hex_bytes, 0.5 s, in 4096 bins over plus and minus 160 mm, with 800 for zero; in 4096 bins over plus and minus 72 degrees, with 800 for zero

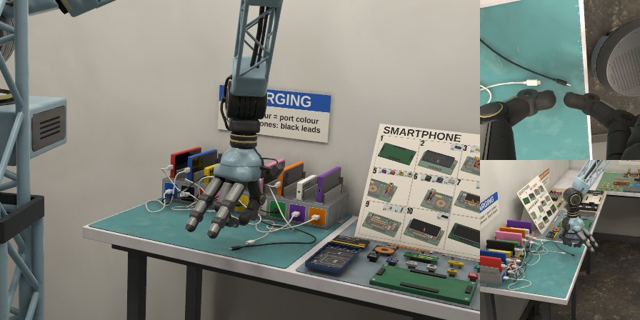R 19 436 1435, -1 100 -2, -62 -2 -78, 10, tips 0 -18 158, 30 124 157, 0 15 160, -30 125 157. Camera 495, 1 20 98, 100 -5 0

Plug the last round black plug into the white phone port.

8167E68377C581636DF05800800800800800800800800800800800800
